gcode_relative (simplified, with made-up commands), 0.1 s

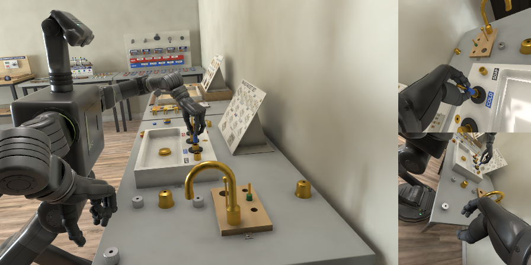R 177 -423 178, 1 1 -100, 39 92 1, 42, tips 15 18 124, 24 76 125, 6 76 125, -10 40 66, -22 39 60. L 421 156 153, 3 -3 -100, -70 71 -5, 9, tips 15 -34 124, 24 -58 125, 5 -59 125, -10 -43 56, -22 -42 51. Base. Camera 361 -895 519, 7 94 -33, 99 -10 -6

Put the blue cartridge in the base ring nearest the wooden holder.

T1 G91 G1 X0.0 Y0.0 Z0.0 A0.0 B0.0 C0.0 S42.1
T2 G91 G1 X-0.2 Y0.1 Z-2.5 A0.3 B0.4 C0.0 S0.0
